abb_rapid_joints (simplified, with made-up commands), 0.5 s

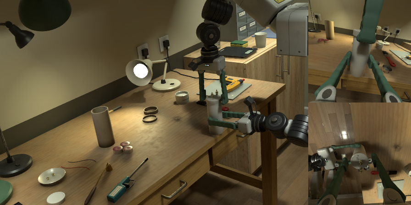R joints 36 130 1 130 -60 28 -44, 411 -490 145, 0 0 -100, 6 -100 0, 80. L joints 89 -22 -90 69 -3 -6 -129, 410 -484 63, 4 -100 -9, -100 -4 0, 52. Torso joints 257. Camera 1435 271 691, -63 -67 -39, -68 72 -14
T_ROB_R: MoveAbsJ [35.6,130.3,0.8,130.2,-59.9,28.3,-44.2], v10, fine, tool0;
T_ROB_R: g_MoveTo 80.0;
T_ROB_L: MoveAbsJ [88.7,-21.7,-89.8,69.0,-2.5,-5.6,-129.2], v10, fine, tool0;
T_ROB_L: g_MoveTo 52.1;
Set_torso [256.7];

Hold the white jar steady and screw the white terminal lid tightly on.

T_ROB_R: MoveAbsJ [35.5,130.3,0.9,130.2,-59.9,28.3,-44.2], v10, fine, tool0;
T_ROB_R: g_MoveTo 33.8;
T_ROB_L: MoveAbsJ [88.7,-21.7,-89.8,69.0,-2.5,-5.6,-129.1], v10, fine, tool0;
T_ROB_L: g_MoveTo 42.8;
